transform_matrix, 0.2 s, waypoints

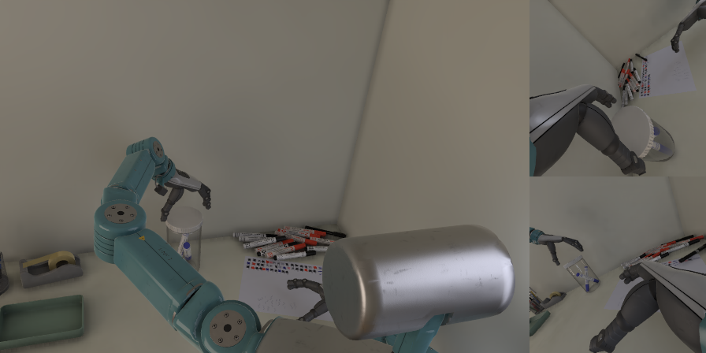R 465 270 93, -45 84 -31, 88 47 -1, 96, tips 15 -18 119, 21 111 121, 4 112 122. L 497 614 206, 0 1 -100, -89 45 1, 96, tips 15 17 120, 21 -110 122, 4 -111 122. Camera -356 25 994, 77 34 -54, 46 -88 11
right matrix: -0.139 0.882 -0.450 0.465 0.272 0.471 0.839 0.270 0.952 -0.006 -0.305 0.093; gripper: 0.096; thumb: 0.015 -0.018 0.119; index: 0.021 0.111 0.121; middle: 0.004 0.112 0.122
left matrix: -0.448 -0.894 -0.002 0.497 -0.894 0.448 0.013 0.614 -0.010 0.008 -1.000 0.206; gripper: 0.096; thumb: 0.015 0.017 0.120; index: 0.021 -0.110 0.122; middle: 0.004 -0.111 0.122

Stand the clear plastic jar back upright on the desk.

right matrix: -0.138 0.882 -0.451 0.465 0.272 0.471 0.839 0.270 0.952 -0.007 -0.305 0.092; thumb: 0.015 -0.019 0.120
left matrix: -0.448 -0.894 -0.003 0.485 -0.894 0.448 0.013 0.597 -0.010 0.009 -1.000 0.243; index: 0.021 -0.111 0.121
